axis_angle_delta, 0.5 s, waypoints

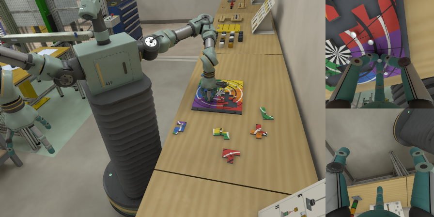R 361 -375 1081, 0 0 -100, 0 100 0, 142, tips 0 -82 147, 71 41 147, -71 41 147. L 238 450 850, 0 0 -100, 81 -58 0, 6, tips 0 11 146, 10 -6 146, -9 -5 146. Base. Camera 1068 -184 1578, -74 31 -60, 46 88 -11

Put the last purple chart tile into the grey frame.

right position: 0.0 0.0 0.0
left position: 0.5 -0.2 2.1; rotation: 0.18 -0.94 -0.28 0.1; gripper: 1.9; thumb: 0.0 0.7 0.0; index: 0.6 -0.4 0.0; middle: -0.6 -0.4 0.0
